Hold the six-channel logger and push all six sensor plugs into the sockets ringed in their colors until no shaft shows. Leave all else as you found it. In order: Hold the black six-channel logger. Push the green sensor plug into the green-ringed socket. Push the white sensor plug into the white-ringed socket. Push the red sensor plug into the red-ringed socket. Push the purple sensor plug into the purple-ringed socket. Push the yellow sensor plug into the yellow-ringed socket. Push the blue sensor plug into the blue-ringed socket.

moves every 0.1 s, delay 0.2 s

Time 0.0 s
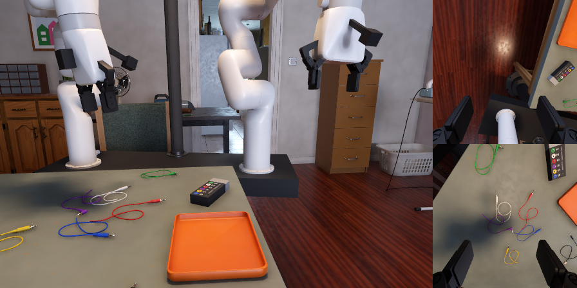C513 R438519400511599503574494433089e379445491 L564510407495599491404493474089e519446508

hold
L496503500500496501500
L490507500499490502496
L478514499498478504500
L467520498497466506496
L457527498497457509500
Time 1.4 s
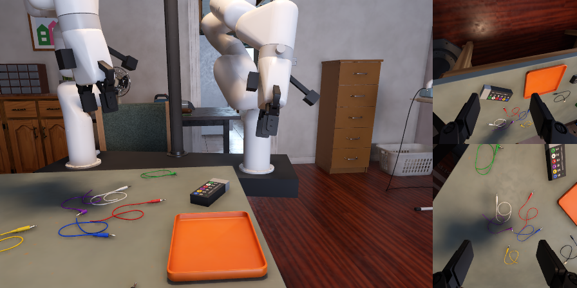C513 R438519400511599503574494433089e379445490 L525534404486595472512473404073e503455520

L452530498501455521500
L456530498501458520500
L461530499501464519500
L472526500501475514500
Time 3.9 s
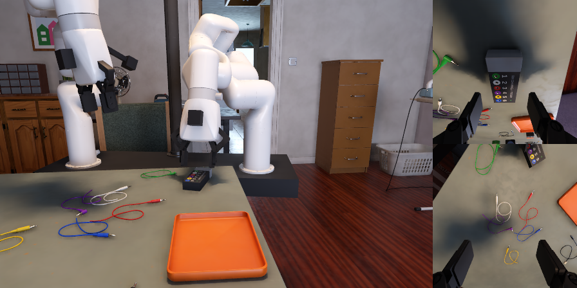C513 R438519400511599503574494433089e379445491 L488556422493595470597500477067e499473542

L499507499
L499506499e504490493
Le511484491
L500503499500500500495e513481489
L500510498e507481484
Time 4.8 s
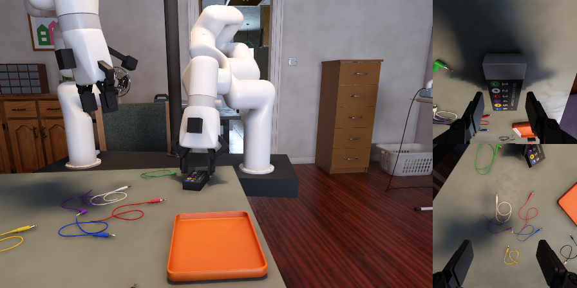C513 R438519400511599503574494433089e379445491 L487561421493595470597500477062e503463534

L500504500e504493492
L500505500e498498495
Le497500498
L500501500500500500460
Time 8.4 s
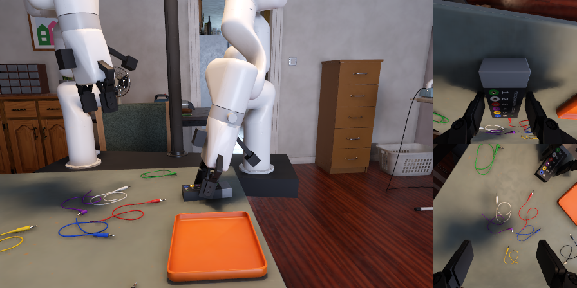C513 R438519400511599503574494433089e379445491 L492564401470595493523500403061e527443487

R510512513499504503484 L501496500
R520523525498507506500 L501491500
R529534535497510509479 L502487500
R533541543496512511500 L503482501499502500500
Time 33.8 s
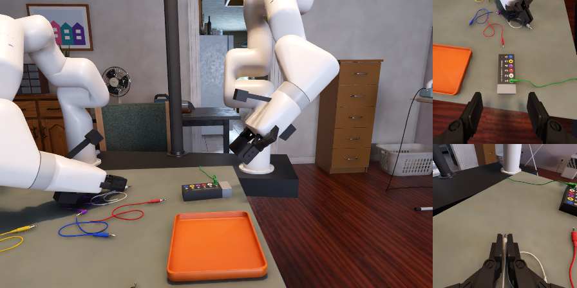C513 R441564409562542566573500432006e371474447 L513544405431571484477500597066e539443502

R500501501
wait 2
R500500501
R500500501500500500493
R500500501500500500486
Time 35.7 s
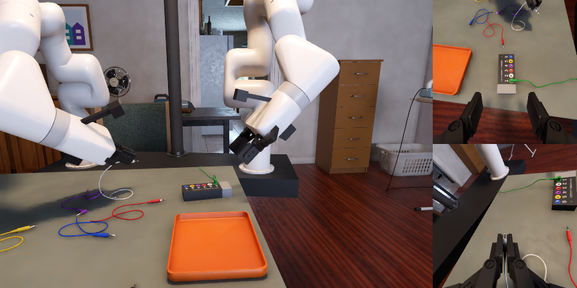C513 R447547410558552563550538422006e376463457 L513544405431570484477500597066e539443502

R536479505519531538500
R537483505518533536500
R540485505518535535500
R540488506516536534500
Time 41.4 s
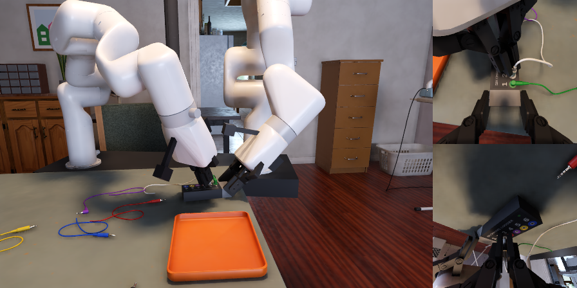C513 R493558402526591533420501560006e411476462 L507563405431571484477500597044e536443485

R499502500
R500501500
hold
R500500500
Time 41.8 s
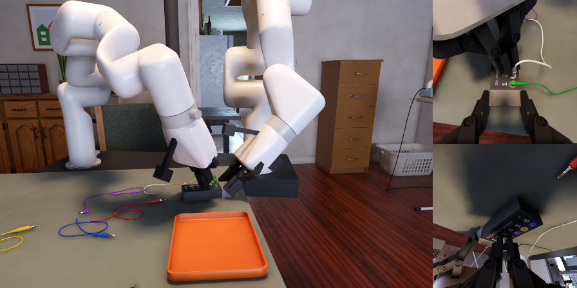C513 R493558402526591534420500560005e411477462 L507563405431571484477500597044e536443485

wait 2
R500500500500500500510
R500500500500500500506
hold
R500500500
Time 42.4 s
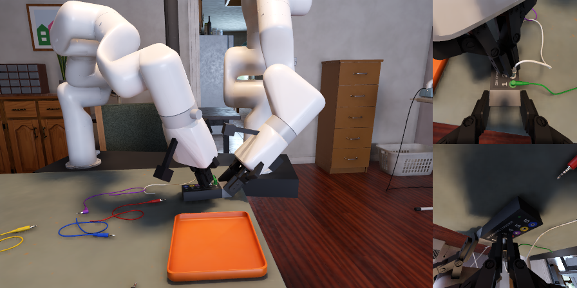C513 R493558403525591534420500560010e411477462 L507563405431571484477500597044e536443485

hold
R499499498
R497497496
R495495494
R493493492499497498500
R490490490497490492500
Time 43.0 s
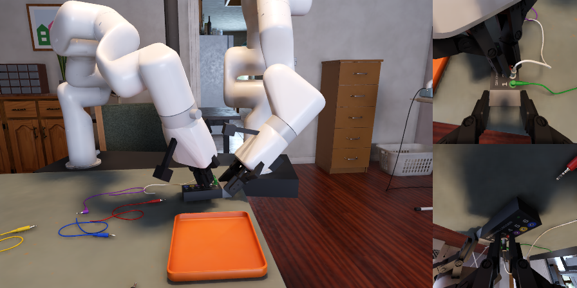C513 R493558402525591534420500560012e411477461 L507563405431571484477500597044e536443485

R486489489494481486503
R484492492491472479500
R485494496487466474500
R484497497484464471500
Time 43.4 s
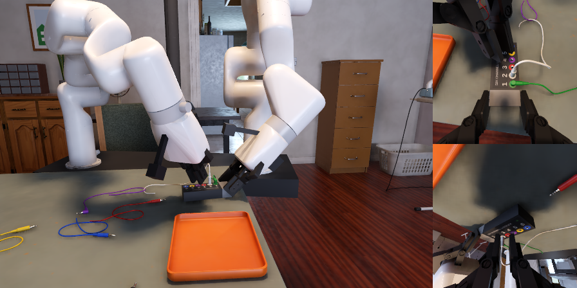C513 R489555398530589534413511549015e407475460 L507563405431571484477500597044e536443485

R484497496482465471503
R485498497480466471500
R485499497479467471500
R484498497477469472500
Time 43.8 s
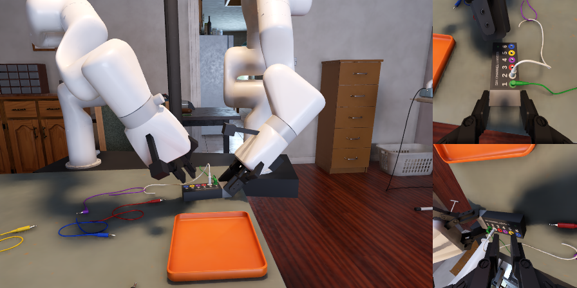C513 R483553396546582535413550499018e397469459 L507563405431571484477500597044e536443485

R484500497475470472504e479496496
R484499497473471471500
R484499496471472471500
R483500496470474472500
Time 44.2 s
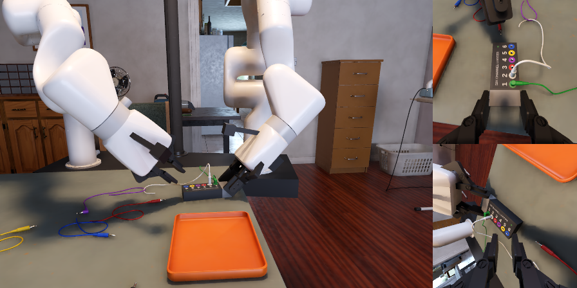C513 R477552395561571535450569447022e388466457 L507563405431571484477500597044e536443485

R484499496468476472503
R485499497467477472500
R483502496467480473500
R486507497470483476500
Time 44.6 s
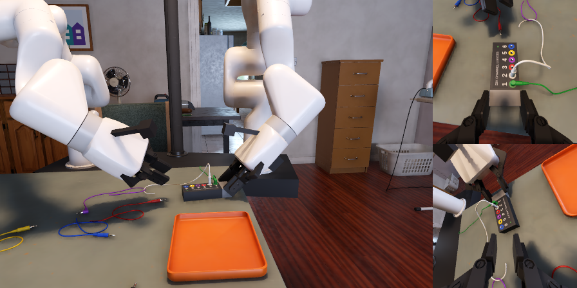C513 R470552393575557534502549413025e378466454 L507563405431571484477500597044e536443485

R490512498477488482500
R495512499487494490500
R498509499495498496500
R500505500
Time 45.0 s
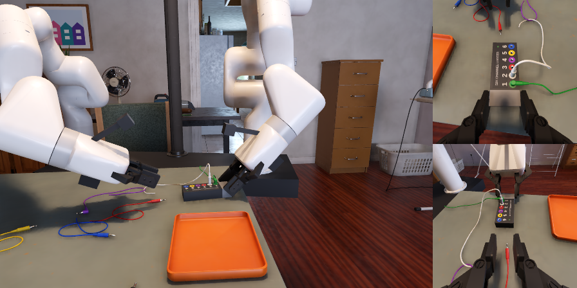C513 R465554392584544532533505406025e370470451 L507563405431571484477500597044e536443485

R500502500
hold
hold
R500504500500500501497
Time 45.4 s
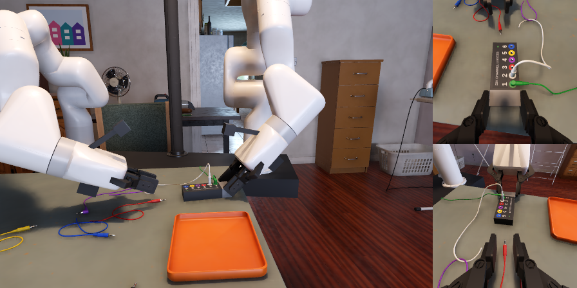C513 R464557392585542532535500406025e369472449 L507563405431571484477500597044e536443485

R500508500500500501491
R501514500
R501517500
R500515500
R500509500
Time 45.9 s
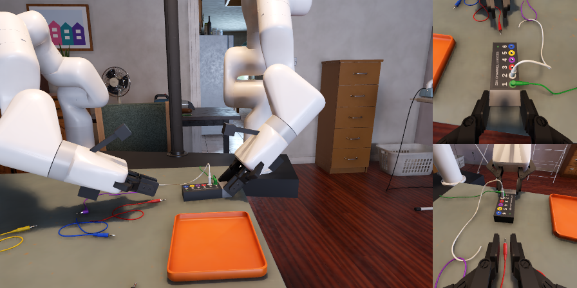C513 R464559392585543532535500406016e369473448 L507563405431571484477500597044e536443485

R500504499
R500501500
hold
R499500500500500500484
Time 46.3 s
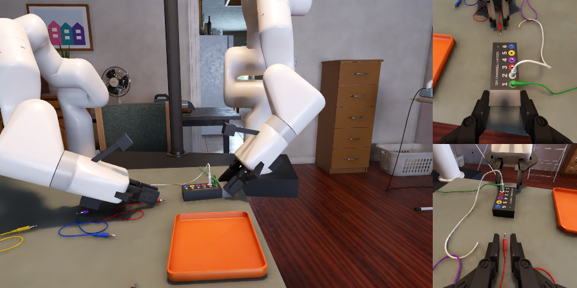C513 R465564392585543532535500406016e369475447 L507563405431571484477500597044e536443485

R500500500
hold
hold
hold
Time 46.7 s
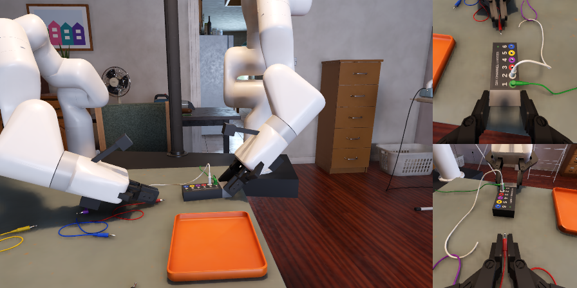C513 R464564392585543532535500406006e369475447 L507563405431571484477500597044e536443485

hold
R500495500
R500487500502500501500
R500472502509504506500
R501461504518508513500
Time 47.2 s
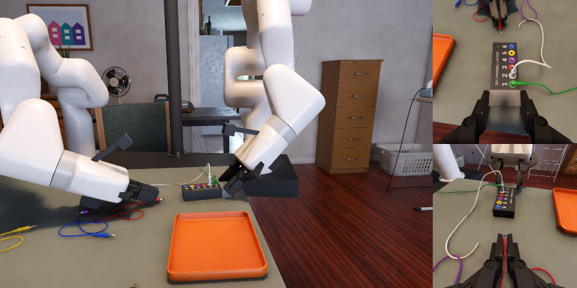C513 R464563392585543532535500406006e369475447 L507563405431571484477500597044e536443485

R502452507527514521500
R502450510534518527500
R501451513536523529500
R501455516535525530500
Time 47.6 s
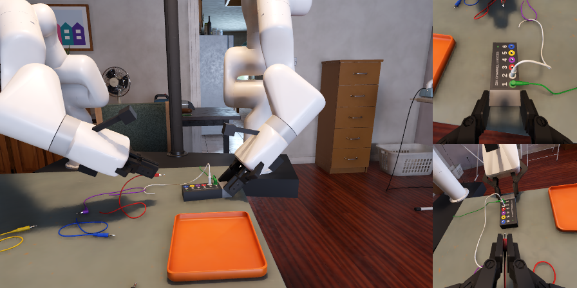C513 R465547394579551533518533407006e372466454 L507563405431571484477500597044e536443485

R500462523533527531500
R501468529532528531500
R508478531530531531500
R517487528528532531500
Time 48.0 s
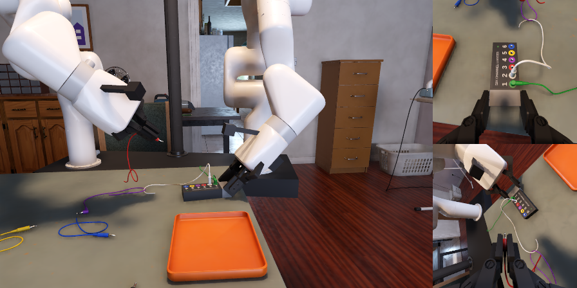C513 R465529402566567535465568435006e377455468 L507563405431571484477500597044e536443485

R531495525526534531500
R541500519524535531500
R548506513521537531500
R549513507519538531500
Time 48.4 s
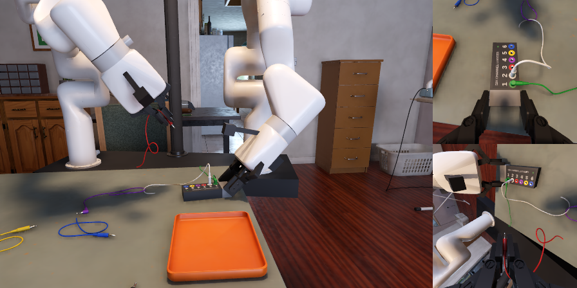C513 R473524412550579536419557488006e382451476 L507563405431571484477500597044e536443485

R539524493515537529500
R526537477512533526500
R507546466508525518500
R497547466505516511500
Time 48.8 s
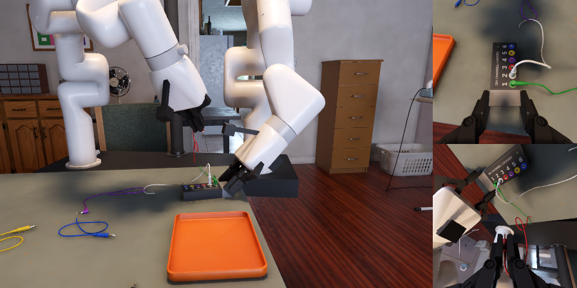C513 R490531413532588535411516542006e395459469 L507563405431571484477500597044e536443485

R494541477502508505500
R497534489
R500523498
R500515499
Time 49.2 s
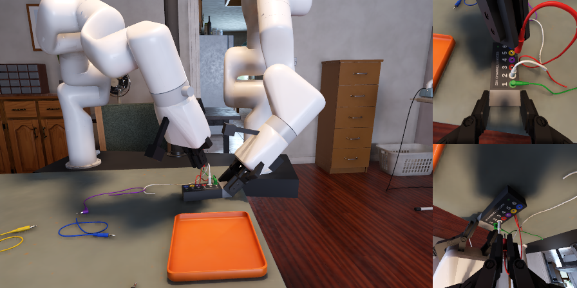C513 R490549402525590535420499560006e404473459 L507563405431571484477500597044e536443485

hold
hold
R500500500
hold
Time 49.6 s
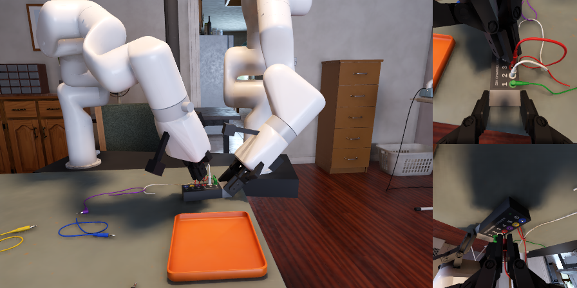C513 R490555401526590534420500560006e405475458 L507563405431571484477500597044e536443485

hold
hold
R500501500
R500503500
R500505500
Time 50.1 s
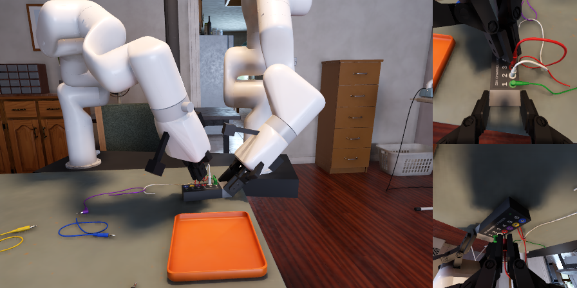C513 R490555401526590534420500560006e405475458 L507563405431571484477500597044e536443485

R500506500
R500506500
R499507501
R499508501
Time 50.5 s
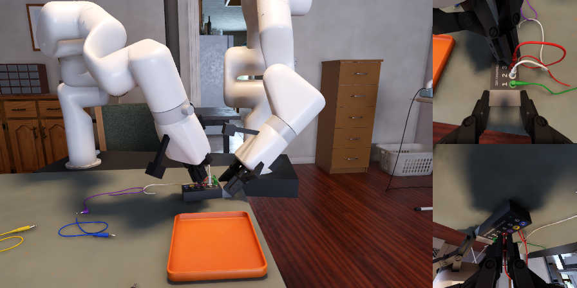C513 R490556401526590535420500560006e405475458 L507563405431571484477500597044e536443485

R499508501
R498509501
R498510502
R498511502
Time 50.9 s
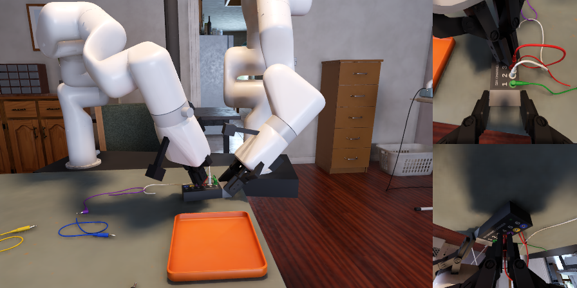C513 R490557401526590534420501560006e405475458 L507563405431571484477500597044e536443485

R497512502
hold
R498507502
R499504501500500502500
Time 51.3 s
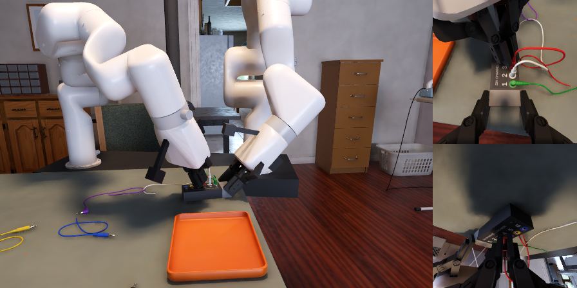C513 R490558402527590534420501560006e404475457 L507563405431571484477500597044e536443485

R499502500
R500501500
hold
hold
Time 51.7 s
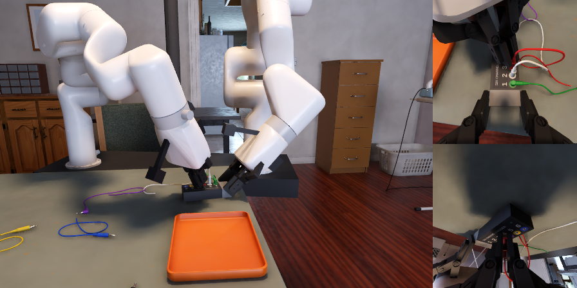C513 R490558402526590534420501560006e405476457 L507563405431571484477500597044e536443485

R500500500500500500510 L500500500500500500516
R500500500500500500506
hold
R500500500
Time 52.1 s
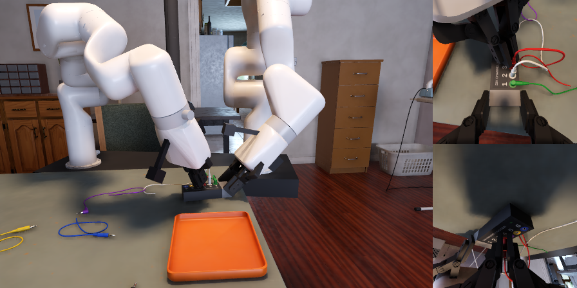C513 R490558402526590534420500560008e405476457 L507563405431571484477500597047e536443485

R500499499 L501499500
R499498498 L502496501
R497497496 L504492501
R494495494 L505485501
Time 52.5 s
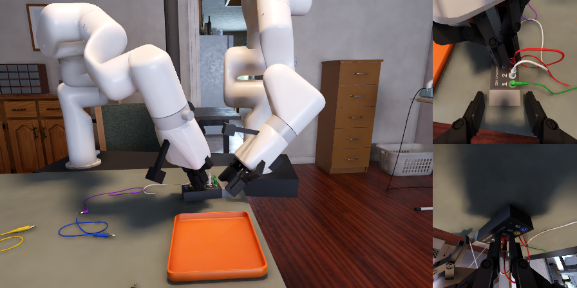C513 R490558401526590534420500560012e405476457 L507563405431571484478500597061e536443485

R489493491499498500503 L505477501505497501493
R477489488496492500500 L503464501515491505500
R463489486493483500504 L492460501526485508487
R446492485491473501500 L473466499535480510500
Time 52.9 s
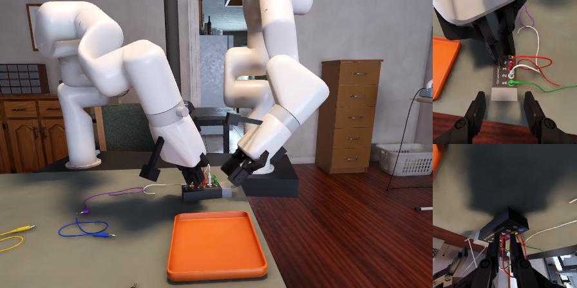C513 R487556399525591534419501558015e404476457 L508556405430570485474495597054e538443491

R436495487489465501505 L453477498541477510490
R432498487490462502500 L442486496544477509500
R431498488491461502505 L437489496545478508490
R432500487493461503500 L438491496544480506500
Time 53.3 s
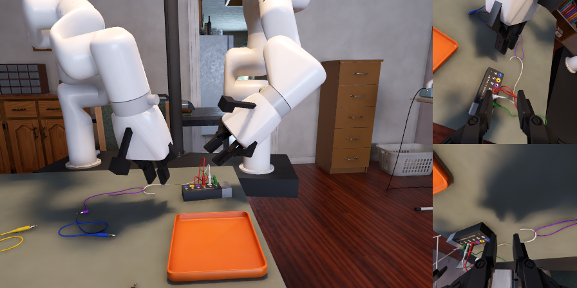C513 R465553392513595528403506522024e397469458 L496543405424565497453448571036e538443494

R435501489494463504503 L445490497540482505496
R447506490496468504500 L460490497530487503500
R462511494498477504500 L476492498519492502500
R481512496499488502500
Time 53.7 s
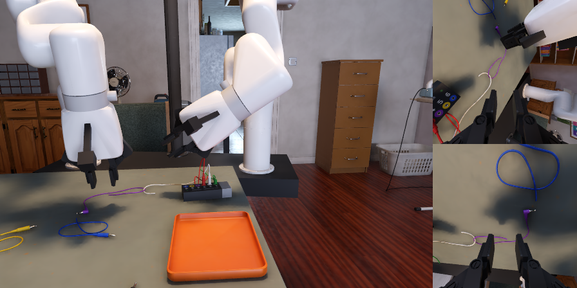C513 R438553387496598521405503469032e389463461 L473539403417555511447417516024e533443483

R494508499
R500505500
L500500500
L500500500
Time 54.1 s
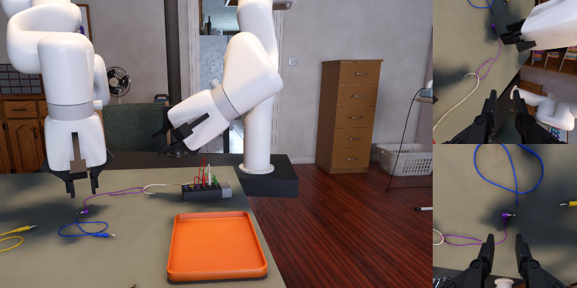C513 R431557385491598519411500455032e387462462 L469538402416553513447415505024e531444480

R500500500
R500501500500500500493
R500504500
R500507500500500500487
R500513501
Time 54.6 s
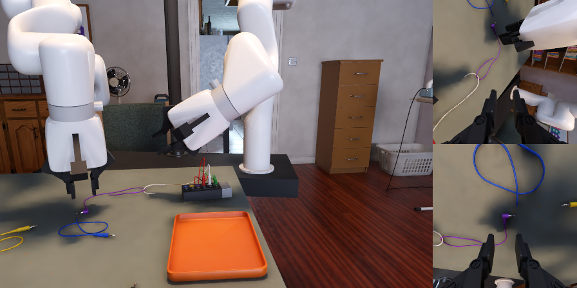C513 R431557385491598519411500455029e387462462 L469538402416553513447415505024e531444480

R500516500
R500515500
R500510500
R501505500
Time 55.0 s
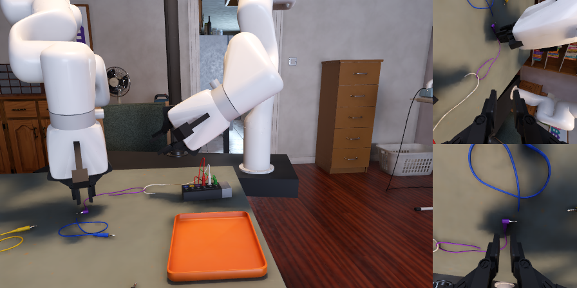C513 R431562385491598519411500455016e387463460 L469538402416553513447415505024e531444480

hold
hold
R500500500500500500484
hold
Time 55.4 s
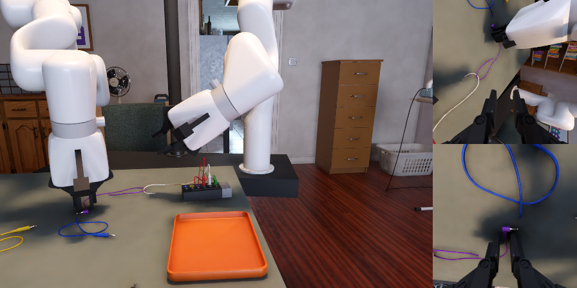C513 R431565385491598519411500455016e388464460 L469538402416553513447415505024e531444480

hold
hold
hold
hold
